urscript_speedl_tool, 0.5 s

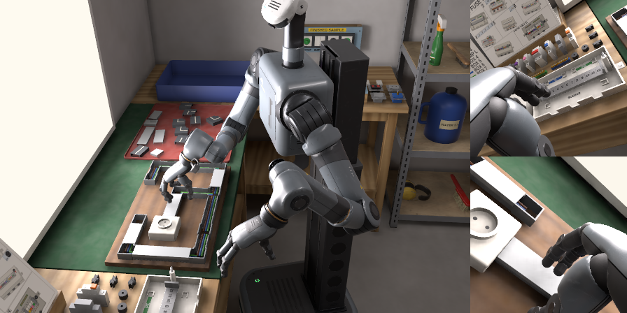R -221 962 1259, 13 99 -1, -99 13 9, 52, tips 17 13 123, 27 82 124, 6 82 124, -13 40 66. L -1 815 815, 0 100 0, 99 0 17, 96, tips 17 13 122, 29 -106 123, 6 -107 125, -18 -107 121. Base. Camera 1839, -2 54 84, 100 4 0

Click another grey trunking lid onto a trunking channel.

speedl(in_tool([-0.178, 0.137, -0.029, -0.06, 0.00, 0.02]), a=5) # right
rq_move(125) # right
set_thumb([0.000, -0.006, 0.000]) # right
set_index([-0.001, 0.001, 0.000]) # right
set_middle([0.000, 0.001, 0.000]) # right
set_ring([0.000, 0.000, 0.002]) # right
speedl(in_tool([0.000, 0.000, 0.000, 0.00, 0.00, 0.00]), a=5) # left
rq_move(0) # left
set_thumb([0.000, 0.000, 0.000]) # left
set_index([0.000, 0.000, 0.000]) # left
set_middle([0.000, 0.000, 0.000]) # left
set_ring([0.000, 0.000, 0.000]) # left
set_base([0.000, 0.000, 0.000])
